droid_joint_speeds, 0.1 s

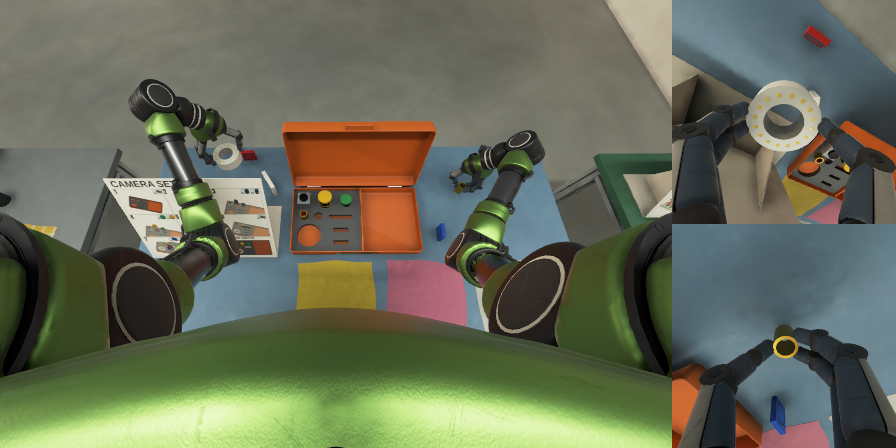R joints 33 22 75 38 -105 84, 542 -444 64, -1 -3 -100, -32 -95 3, 18, tips 0 -18 145, 12 18 147, -12 16 146. L joints 22 23 98 43 -109 115, 575 338 203, 0 0 -100, 47 -88 0, 72, tips 0 45 145, 12 -44 146, -12 -44 146. Torso joints 724. Base. Head 0 69. Camera 91 -1 854, 36 0 -93, 0 -100 0

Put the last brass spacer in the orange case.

[-0.23, -0.47, 0.74, 0.10, -0.10, 0.34, 0.98, 0.000, 0.000, 0.000, 0.000, 0.000, 0.000, 0.000, 0.000, 0.000, 0.00, 0.00, 0.00, 0.00, 0.00, 0.00, 0.55, 0.000, 0.000, 0.000, 0.000, 0.000, 0.000, 0.000, 0.000, 0.000, 0.000, 0.000, 0.000, 0.00, 0.00, 0.00]
